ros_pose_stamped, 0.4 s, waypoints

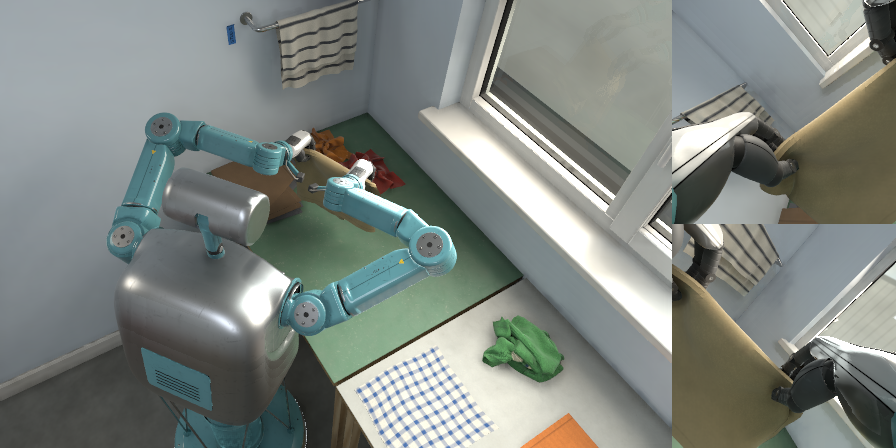R 538 -198 1102, 43 -6 -90, 89 -12 43, 3, tips 13 38 123, 21 57 124, 3 56 126. L 575 -8 1102, 43 -4 -90, -90 8 -43, 4, tips 20 -42 123, 23 -61 126, 5 -61 125. Base. Camera -470 -491 2218, 59 21 -78, 38 -92 3
right_pose: {position: {x: 0.5383, y: -0.1984, z: 1.1015}, orientation: {x: 0.734, y: 0.643, z: 0.146, w: 0.166}}
right_gripper: {position: 0.0033}
right_thumb: {thumb_x: 0.0132, thumb_y: 0.0384, thumb_z: 0.1235}
right_index: {index_x: 0.0212, index_y: 0.0570, index_z: 0.1242}
right_middle: {middle_x: 0.0032, middle_y: 0.0563, middle_z: 0.1260}
left_pose: {position: {x: 0.5747, y: -0.0083, z: 1.1020}, orientation: {x: -0.659, y: 0.718, z: -0.162, w: 0.150}}
left_gripper: {position: 0.0042}
left_thumb: {thumb_x: 0.0196, thumb_y: -0.0416, thumb_z: 0.1226}
left_index: {index_x: 0.0230, index_y: -0.0606, index_z: 0.1260}
left_middle: {middle_x: 0.0045, middle_y: -0.0610, middle_z: 0.1251}
base: {forward: 0.0000, left: 0.0000, turn_left: 0.000}

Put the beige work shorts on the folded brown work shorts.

right_pose: {position: {x: 0.5372, y: -0.1986, z: 1.1025}, orientation: {x: 0.734, y: 0.642, z: 0.146, w: 0.167}}
right_gripper: {position: 0.0000}
right_thumb: {thumb_x: 0.0180, thumb_y: 0.0651, thumb_z: 0.1115}
right_index: {index_x: 0.0198, index_y: 0.0432, index_z: 0.1180}
right_middle: {middle_x: 0.0045, middle_y: 0.0448, middle_z: 0.1205}
left_pose: {position: {x: 0.5734, y: -0.0083, z: 1.1030}, orientation: {x: -0.658, y: 0.719, z: -0.164, w: 0.151}}
left_gripper: {position: 0.0000}
left_thumb: {thumb_x: 0.0188, thumb_y: -0.0636, thumb_z: 0.1124}
left_index: {index_x: 0.0202, index_y: -0.0403, index_z: 0.1177}
left_middle: {middle_x: 0.0043, middle_y: -0.0530, middle_z: 0.1217}
base: {forward: 0.0078, left: 0.0711, turn_left: 0.154}
